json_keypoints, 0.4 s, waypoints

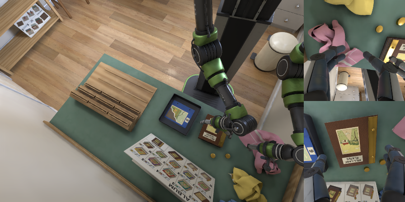R 427 58 81, 0 4 -100, 12 99 4, 126, tips 0 -79 143, 12 78 144, -12 79 144. L 481 261 115, 0 -1 -100, -8 -100 1, 42, tips 0 30 146, 12 -30 147, -12 -29 147. Base. Camera 677 -95 1011, -29 -23 -93, -36 92 -12
{"right": {"points": [427.1, 53.2, 201.0, 417.7, -14.0, 78.0, 435.3, 130.9, 84.3], "thumb": [0.0, -78.8, 142.9], "index": [11.5, 78.2, 143.8], "middle": [-11.5, 78.7, 143.7]}, "left": {"points": [480.7, 261.5, 235.2, 478.2, 229.7, 115.4, 483.1, 291.7, 115.0], "thumb": [0.0, 30.0, 145.7], "index": [11.5, -29.6, 146.7], "middle": [-11.5, -29.2, 146.6]}, "base": [0.0, 0.0, 0.000]}

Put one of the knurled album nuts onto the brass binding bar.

{"right": {"points": [430.4, -9.5, 207.3, 410.7, -24.5, 74.7, 465.9, 79.3, 112.1], "thumb": [0.0, -59.7, 145.4], "index": [11.5, 58.2, 146.2], "middle": [-11.5, 57.9, 146.2]}, "left": {"points": [486.5, 250.6, 235.3, 484.7, 218.6, 115.6, 488.0, 280.8, 115.1], "thumb": [0.0, 30.1, 145.7], "index": [11.5, -28.8, 146.7], "middle": [-11.5, -28.4, 146.5]}, "base": [-0.1, -0.1, 0.000]}
